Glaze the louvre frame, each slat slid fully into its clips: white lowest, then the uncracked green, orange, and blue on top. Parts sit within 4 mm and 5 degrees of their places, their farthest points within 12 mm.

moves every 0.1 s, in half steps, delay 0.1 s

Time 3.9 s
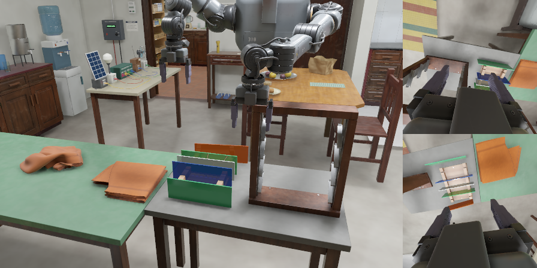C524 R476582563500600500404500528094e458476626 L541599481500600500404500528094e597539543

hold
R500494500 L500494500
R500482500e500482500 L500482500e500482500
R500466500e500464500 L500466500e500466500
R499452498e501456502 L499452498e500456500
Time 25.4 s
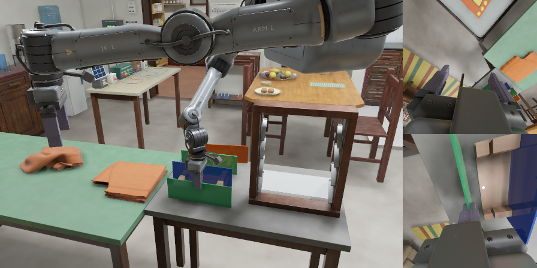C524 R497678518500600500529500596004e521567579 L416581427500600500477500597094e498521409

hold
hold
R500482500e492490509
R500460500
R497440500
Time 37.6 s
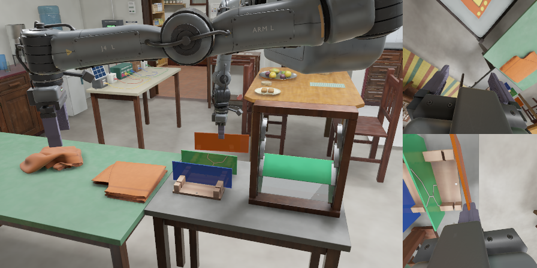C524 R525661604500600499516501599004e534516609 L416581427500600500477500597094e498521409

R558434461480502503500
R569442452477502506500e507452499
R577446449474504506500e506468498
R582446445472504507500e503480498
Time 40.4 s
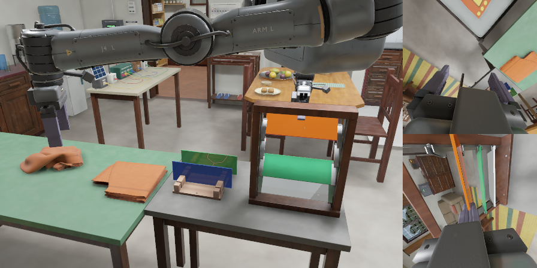C524 R598618538479564426518577561004e552533608 L416581427500600500477500597094e498521409

R495514481
R496514483
R495516481
R491522476
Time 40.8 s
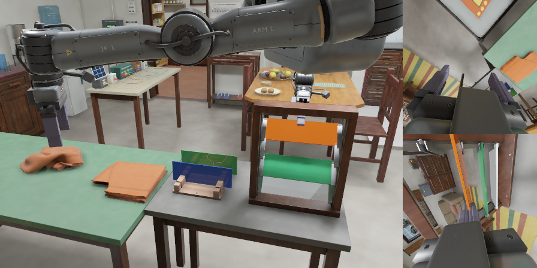C524 R597621535479564426518577561004e553535608 L416581427500600500477500597094e498521409

R488526469
R488530463
R489532460
R490530465
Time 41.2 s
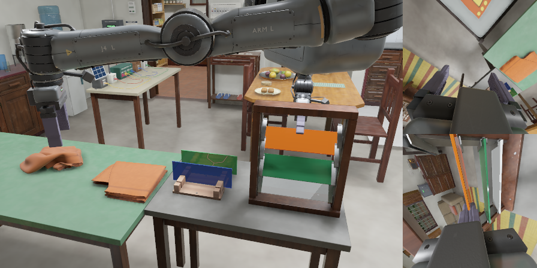C524 R595628528479564426518577561004e553540606 L416581427500600500477500597094e498521409

R491526469
R492518478
R495512484e497518490
R496510488
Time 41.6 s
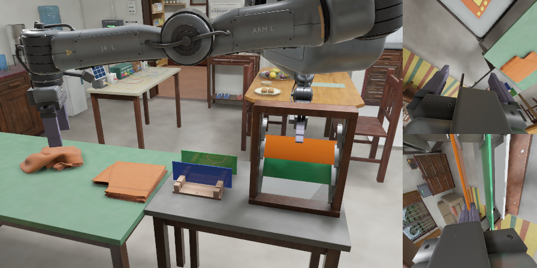C524 R593633521479564426518577561004e555545604 L416581427500600500477500597094e498521409

R496510488
R495512484
R494516479
R492518478
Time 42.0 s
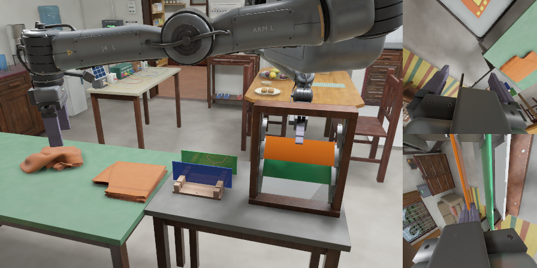C524 R593634521479564426518577561004e554547602 L416581428500600500477500597094e498521409

hold
hold
R496510488
R498504494500500500520
R499502496
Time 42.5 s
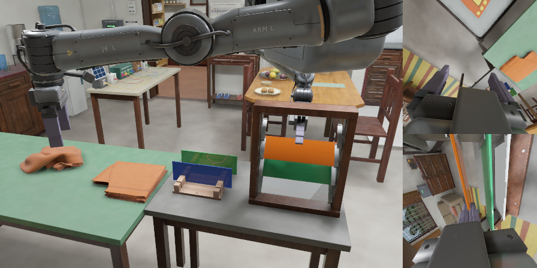C524 R593634521479564426518577561004e554547602 L416582428500600500477500597094e498521409

hold
hold
hold
hold
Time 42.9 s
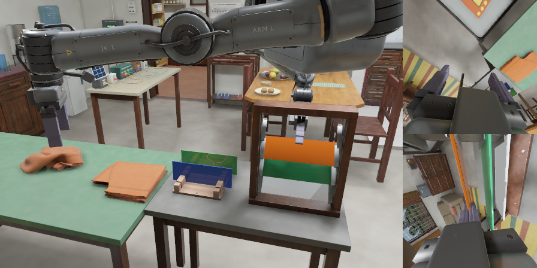C524 R593634520479564426518577561011e554547602 L416581427500600500477500597094e498521409

hold
hold
R501498504500500500508
R505486516
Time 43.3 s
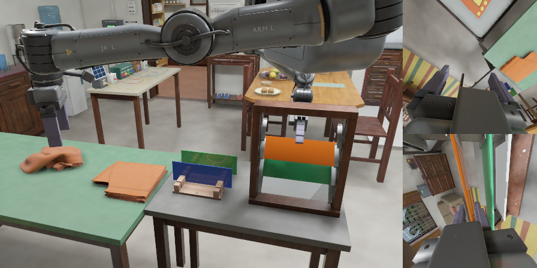C524 R593634520479564426518577561024e554547602 L416581427500600500477500597094e498521409

R507474531
R498468552504500499500
R484468567509500498500
R458484569513500497500
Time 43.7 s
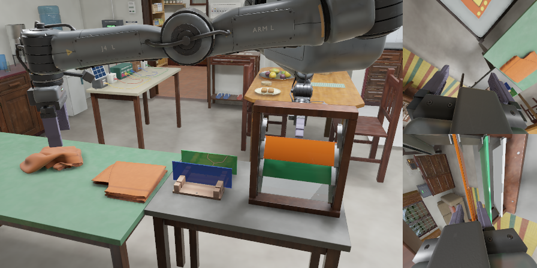C524 R593629527479565427518576562032e553541605 L416581427500600500477500597094e498521409

R432504562516500495500
R414520556521500494500
R408530551522500492500
R406534542522500492500
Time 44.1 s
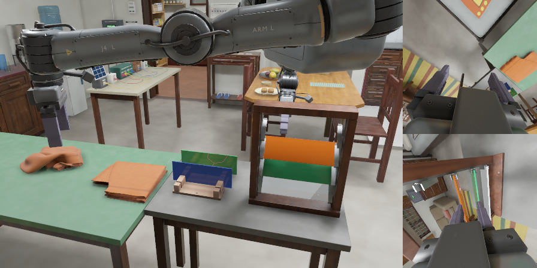C524 R577630542482576437521565573032e541522610 L416581427500600500477500597094e498521409

R403534536522500492500
R401534530525500493500
R399534524525500493500
R400534516525500493500
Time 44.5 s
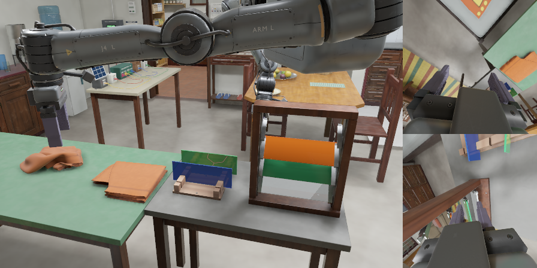C524 R558637549486585450524552582032e538514610 L416581427500600500477500597094e498521409

R399534512527500492500
R400532503527500492500
R400532500527500492500
R401532498527500492500
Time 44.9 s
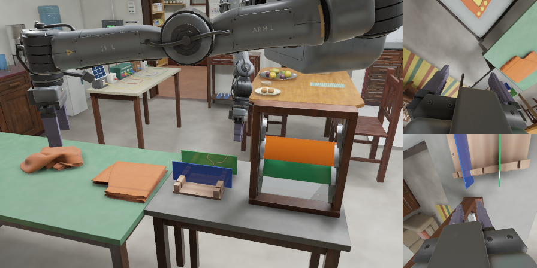C524 R536644551491594468526534590032e535512609 L416581427500600500477500597094e498521409

R401532495527498492500
R405536494525498493500
R412540496522500492500
R425546496521500491500e455578467
